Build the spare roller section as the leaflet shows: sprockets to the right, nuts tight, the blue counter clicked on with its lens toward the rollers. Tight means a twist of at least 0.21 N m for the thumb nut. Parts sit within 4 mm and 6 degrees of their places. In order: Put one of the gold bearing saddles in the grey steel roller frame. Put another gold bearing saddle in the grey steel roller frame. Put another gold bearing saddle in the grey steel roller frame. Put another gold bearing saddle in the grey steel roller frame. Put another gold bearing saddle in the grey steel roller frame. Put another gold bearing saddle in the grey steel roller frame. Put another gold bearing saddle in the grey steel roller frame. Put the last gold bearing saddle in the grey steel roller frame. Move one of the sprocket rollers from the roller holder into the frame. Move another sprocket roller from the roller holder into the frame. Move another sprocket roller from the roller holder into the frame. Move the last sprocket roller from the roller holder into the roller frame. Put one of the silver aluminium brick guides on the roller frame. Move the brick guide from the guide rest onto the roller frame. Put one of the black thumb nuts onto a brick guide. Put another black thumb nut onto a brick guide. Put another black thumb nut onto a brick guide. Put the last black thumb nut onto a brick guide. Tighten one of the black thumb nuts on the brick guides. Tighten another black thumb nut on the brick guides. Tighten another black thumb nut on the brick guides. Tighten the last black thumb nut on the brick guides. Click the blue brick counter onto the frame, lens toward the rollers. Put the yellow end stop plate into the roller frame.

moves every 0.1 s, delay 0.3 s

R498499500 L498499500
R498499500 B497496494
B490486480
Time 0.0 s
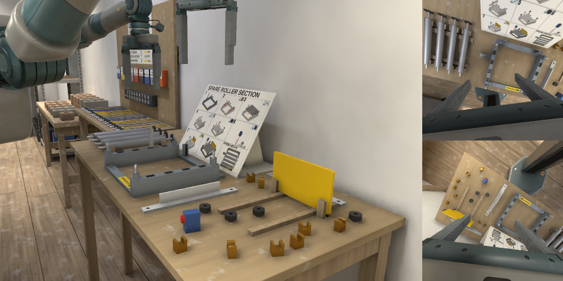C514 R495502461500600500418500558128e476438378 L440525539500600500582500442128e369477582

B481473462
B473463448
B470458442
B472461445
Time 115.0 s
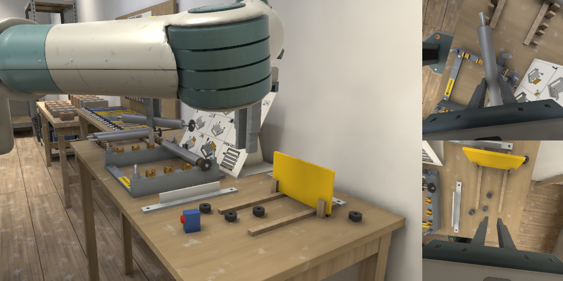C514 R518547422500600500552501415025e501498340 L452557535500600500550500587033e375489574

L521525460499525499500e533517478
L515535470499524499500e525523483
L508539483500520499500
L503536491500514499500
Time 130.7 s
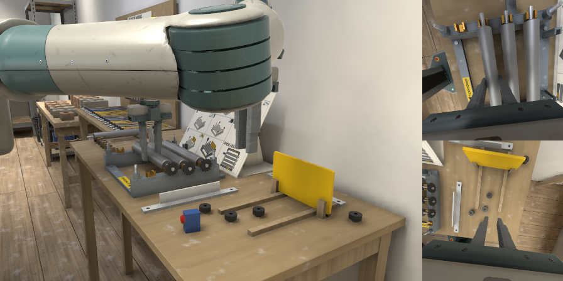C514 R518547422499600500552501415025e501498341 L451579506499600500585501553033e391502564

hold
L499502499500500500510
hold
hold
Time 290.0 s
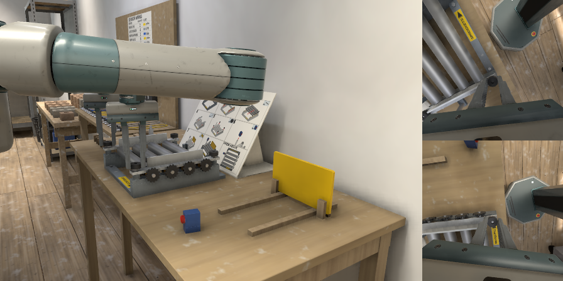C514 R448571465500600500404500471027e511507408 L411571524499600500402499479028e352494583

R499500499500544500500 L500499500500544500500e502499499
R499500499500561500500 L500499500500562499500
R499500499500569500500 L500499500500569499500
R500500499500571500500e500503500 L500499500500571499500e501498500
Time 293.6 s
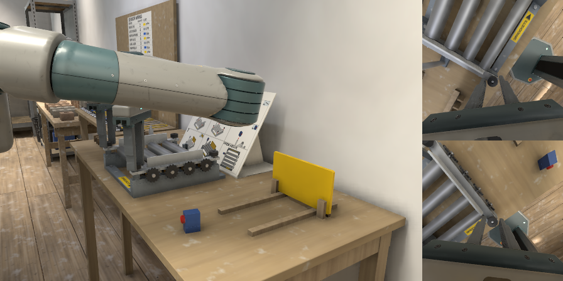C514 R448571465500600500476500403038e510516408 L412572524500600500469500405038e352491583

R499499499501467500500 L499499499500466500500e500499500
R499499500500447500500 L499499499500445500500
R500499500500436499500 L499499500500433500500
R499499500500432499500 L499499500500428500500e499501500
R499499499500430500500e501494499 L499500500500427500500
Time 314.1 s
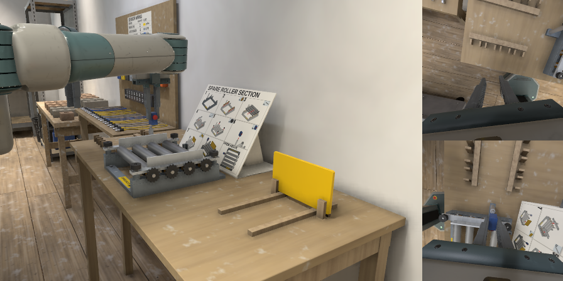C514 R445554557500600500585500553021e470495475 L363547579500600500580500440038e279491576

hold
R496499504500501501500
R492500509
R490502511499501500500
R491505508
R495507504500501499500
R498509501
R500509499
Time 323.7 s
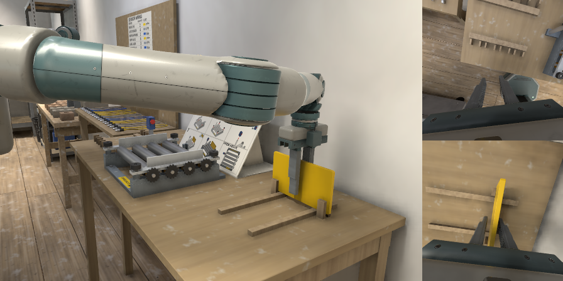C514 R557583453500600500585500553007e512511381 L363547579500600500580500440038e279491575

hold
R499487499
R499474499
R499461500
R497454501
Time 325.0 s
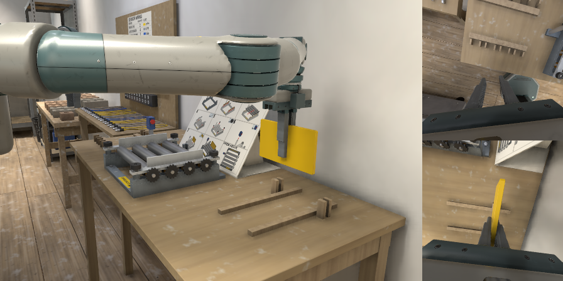C514 R545562467501600499585500553008e513502389 L363547579500600500580500440038e279491575

R451497553500500499500e495497548
R451498554
R451497554499500499500
R451498553
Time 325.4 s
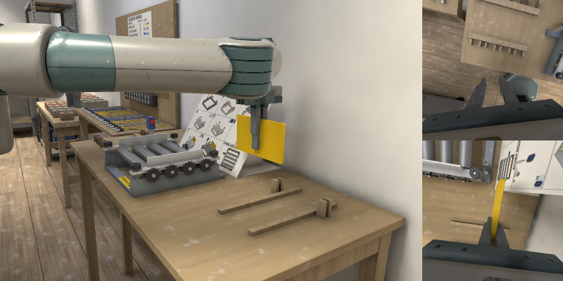C514 R529562485501600498585501553008e512502403 L363547579500600500580500440038e279491575

R451498553
R451498553
R451497554
R451498553500500499500
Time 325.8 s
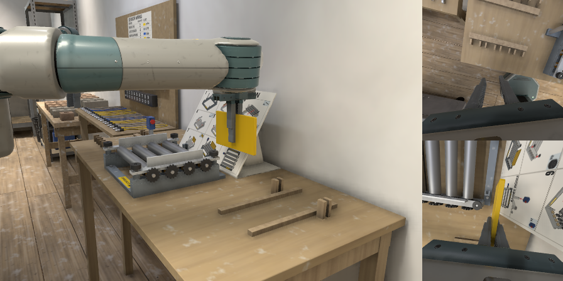C514 R513561503502600496585501553008e508501420 L363547579500600500580500440038e279492576

R452500553
R454504550
R466513537
R479521521500500500500
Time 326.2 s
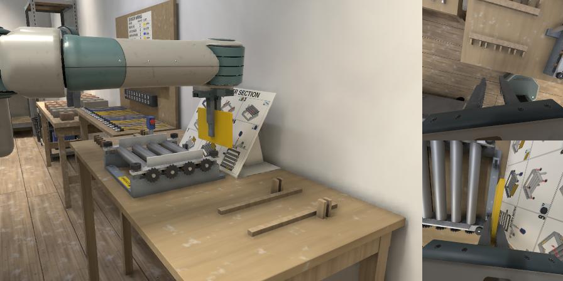C514 R498561521502600496585501553008e501501439 L363547579500600500580500440038e279492576

R492519507
hold
R499503499
R499500499
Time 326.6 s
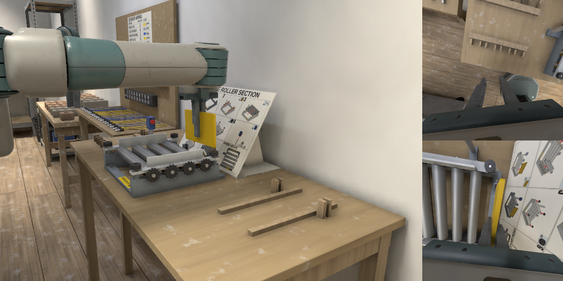C514 R489567531502600495585501553008e495504449 L363547579500600500580500440038e279492576

hold
hold
hold
R500498498
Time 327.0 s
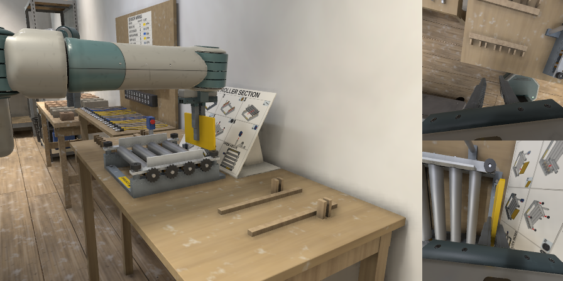C514 R489568531502600495585501553008e495504449 L363547579500600500580500440038e279492576

R501498497
hold
hold
hold
hold
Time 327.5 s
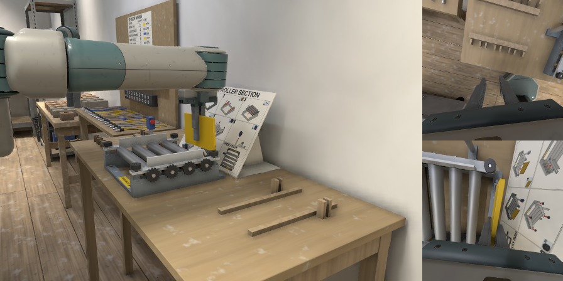C514 R489568531502600495585501553008e495504449 L363547579500600500580500440038e279492576

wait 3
R499500499500500499500
R498503499
R498505499
R498505499
R499504499501500500500
R499503499
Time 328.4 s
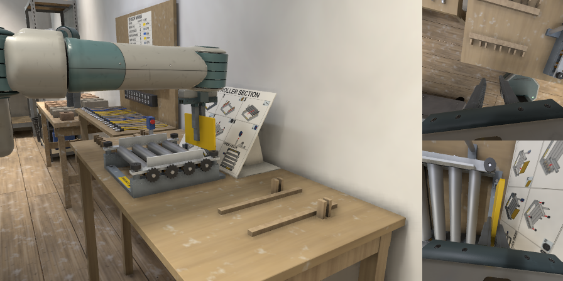C514 R489569531503600495585500553008e495505449 L363547579500600500580500440038e279492576

R499502498
R498501497
R498501496
R497501497
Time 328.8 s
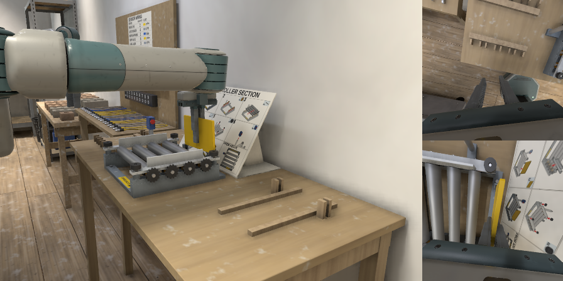C514 R488570531503600496585499553008e495506448 L363547579500600500580500440038e279492576

R497502498
R497501500
R498501501
R498501501501500501500
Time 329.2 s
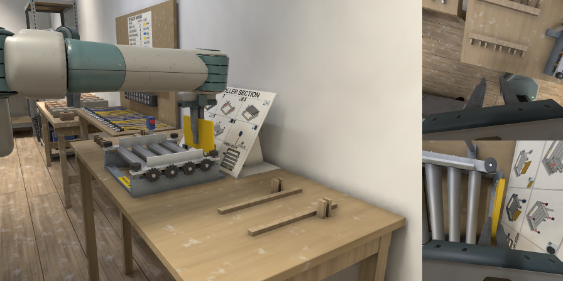C514 R488571531503600496585499553008e495506448 L363547579500600500580500440038e279492576

R499502500
R500502499502500502500
R500501500
R501500500502499501500
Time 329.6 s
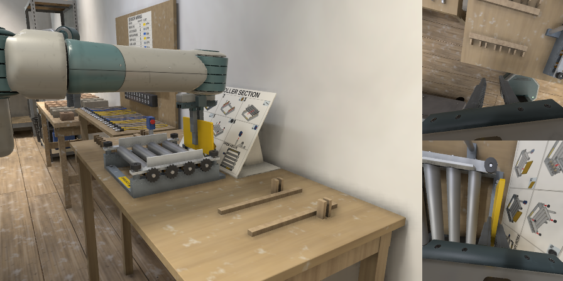C514 R487572531503600496585499552008e495506449 L363547579500600500580500440038e279492576

R501500501502498501500
hold
R501501501502498501500
R500501501
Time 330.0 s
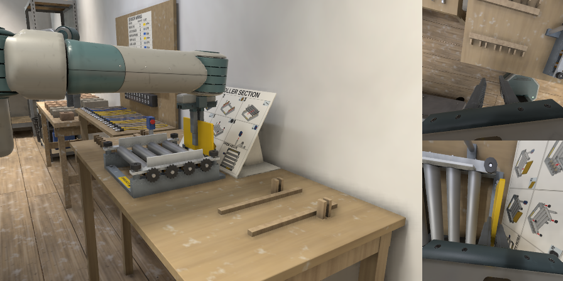C514 R488572531502600497585500552008e495507448 L363547579500600500580500440038e279492576

R499502501502499500500
R499504500502500500500
R499505499503500501500
R499505499
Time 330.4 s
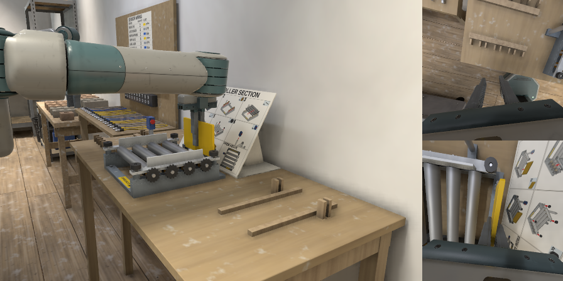C514 R488573531501600497585500553008e495508448 L363547579500600500580500440038e279492576

R499503499
hold
hold
hold
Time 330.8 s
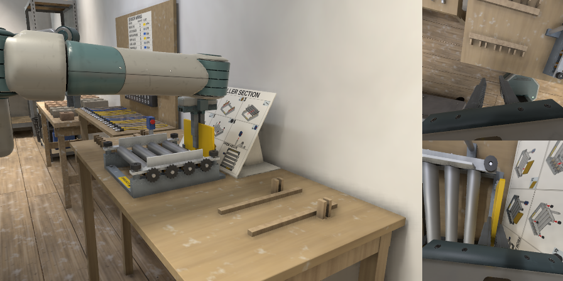C514 R488575531500600500585500553008e496509446 L363547579500600500580500440038e279492576

R499505499
R500511498
R500517498
R500519498
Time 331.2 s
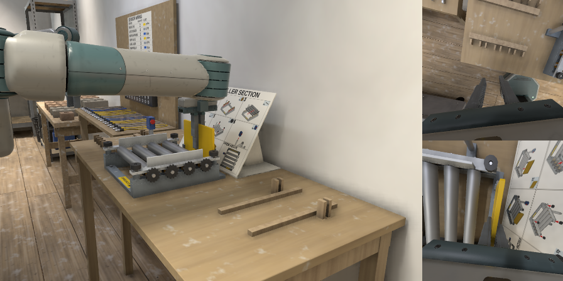C514 R488576531500600500585500553008e496509446 L363547579500600500580500440038e279492576

R500516498
R500512498
R500507498
hold
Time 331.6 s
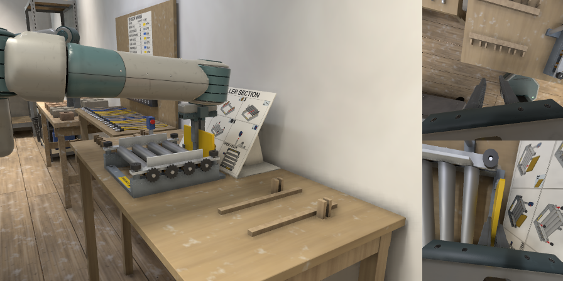C514 R488582531500600500585500553008e496513446 L363547579500600500580500440038e279492576

hold
R500501498500500500514
hold
hold
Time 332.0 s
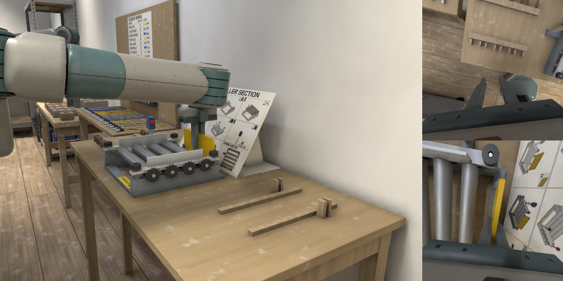C514 R488583531500600500585500553008e496514446 L363547579500600500580500440038e279492576

R500499499
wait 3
R500485499
R500469499
R500448499
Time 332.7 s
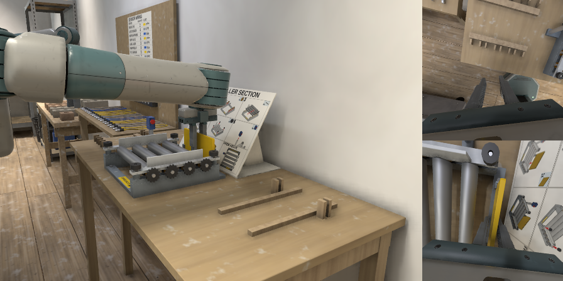C514 R488584531500600500585500553022e496514446 L363547579500600500580500440038e279492576

R499436498
R500428498
R499426497
R495428491
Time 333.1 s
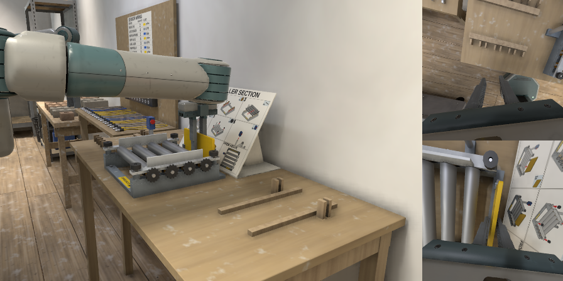C514 R488577531500600500585500553022e497510446 L363547579500600500580500440038e279492576

R490433482500500500525
R481449466e510464477
R474467452e515470467
R472483449e516482465
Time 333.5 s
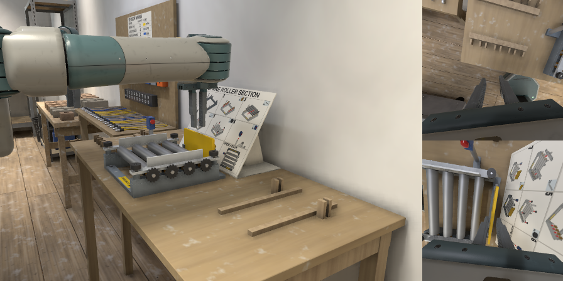C514 R488553531500600500585500553022e497497446 L363547579500600500580500440038e279492576

R476491455
R484496471
R492499485
hold
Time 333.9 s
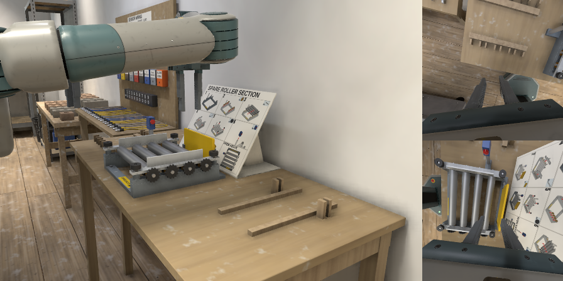C514 R480539517501600501585498553047e502486434 L363547579500600500580500440038e279492576

hold
hold
hold
hold
